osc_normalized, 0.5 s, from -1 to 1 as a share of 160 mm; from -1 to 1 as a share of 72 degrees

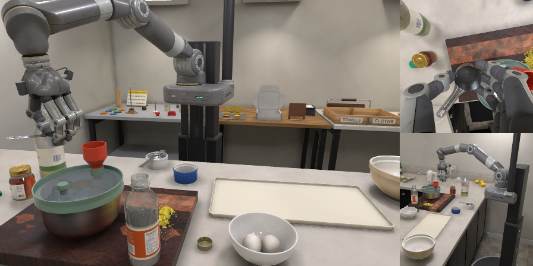R 746 -113 239, -14 0 -99, 3 100 -1, 52, tips 0 -35 175, 30 26 177, 0 40 178, -30 29 177. Base. Camera 1283 506 445, -90 -33 -28, -35 94 0

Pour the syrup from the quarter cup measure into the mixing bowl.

[0.041, 0.158, 0.160, 0.006, 0.000, -0.305, 0.51, 0.000, 0.000, 0.000, 0.000, 0.000, 0.000, 0.000, 0.000, 0.000, 0.000, 0.000, 0.000, 0.000, 0.000, 0.000]
